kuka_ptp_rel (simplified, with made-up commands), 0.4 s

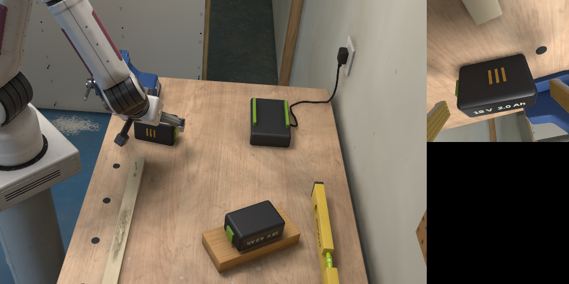R joints 62 14 135 55 51 41, 324 -199 946, 53 36 -77, -56 83 0, 144. Camera -304 -1062 1804, 53 54 -65, 74 -67 5

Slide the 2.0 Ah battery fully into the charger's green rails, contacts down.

PTP_REL {A1 -11.57, A2 -4.67, A3 -2.76, A4 -17.43, A5 -7.66, A6 26.07}
